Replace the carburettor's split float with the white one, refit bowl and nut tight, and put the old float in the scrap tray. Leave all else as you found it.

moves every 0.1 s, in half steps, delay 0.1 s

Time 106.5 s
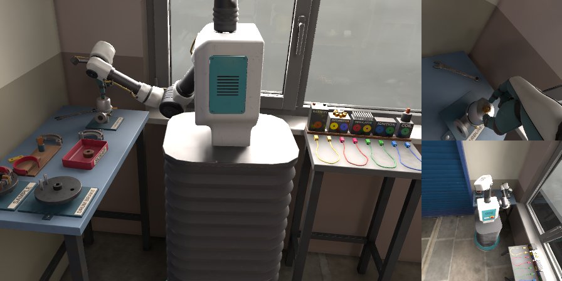C529 R397650616500600500473500596014t515526624i516568625m506543573r490541563l479539559e473643580

R502420498500472500500
R502410498500460500500r500500502
R502410498500458500500
R502420498500464500500r500499501
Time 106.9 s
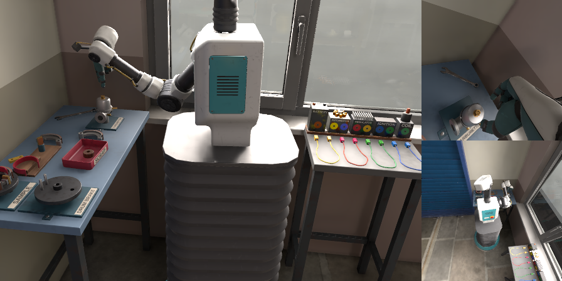C529 R397636616500600500455500590029t514516625i515577625m506543574r490541565l479539559e471638586

R502436498500472500500
R502462496500484500500
hold
R502494496
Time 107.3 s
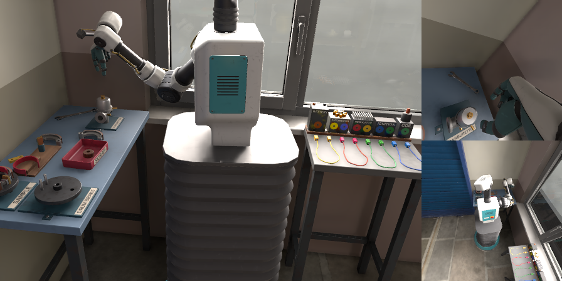C529 R397626616500600500442500581029t514516625i515578625m506543574r490540566l479539559e470632593

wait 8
R500496498
hold
hold
hold
